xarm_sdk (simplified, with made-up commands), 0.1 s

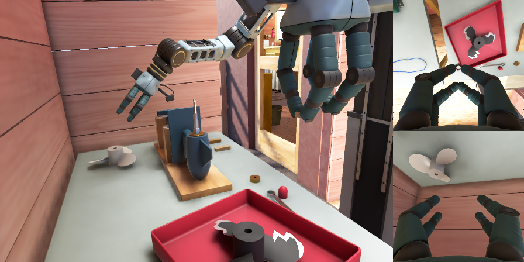R 587 -297 195, 69 -8 -72, 12 99 0, 66, tips 18 -41 131, 19 42 131, -19 41 131, -19 -41 131. L 392 286 287, 0 0 -100, -10 -100 0, 6, tips 18 11 131, 19 -11 130, -19 -5 128, -19 5 128. Base. Camera 605 536 355, -26 -92 -29, -96 29 -7
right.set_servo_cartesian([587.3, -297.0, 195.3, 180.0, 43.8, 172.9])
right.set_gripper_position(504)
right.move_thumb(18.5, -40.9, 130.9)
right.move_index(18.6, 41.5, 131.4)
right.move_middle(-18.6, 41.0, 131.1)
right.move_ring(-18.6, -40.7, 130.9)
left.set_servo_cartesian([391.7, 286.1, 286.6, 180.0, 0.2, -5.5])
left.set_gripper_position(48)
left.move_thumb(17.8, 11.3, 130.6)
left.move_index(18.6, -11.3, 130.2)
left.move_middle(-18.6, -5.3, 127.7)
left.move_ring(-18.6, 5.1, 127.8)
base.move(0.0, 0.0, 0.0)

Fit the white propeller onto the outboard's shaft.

right.set_servo_cartesian([605.2, -351.6, 157.0, 179.9, 43.7, 166.1])
right.set_gripper_position(502)
right.move_thumb(18.5, -40.7, 130.9)
right.move_middle(-18.6, 41.3, 131.1)
right.move_ring(-18.6, -40.4, 131.0)
left.set_servo_cartesian([391.7, 286.3, 286.5, 179.9, 0.2, -5.5])
left.set_gripper_position(0)
left.move_thumb(18.0, -6.6, 121.6)
left.move_index(20.6, 15.2, 115.0)
left.move_middle(-18.6, 13.5, 116.7)
left.move_ring(-18.6, -13.2, 117.0)
base.move(0.1, 0.0, 0.0)
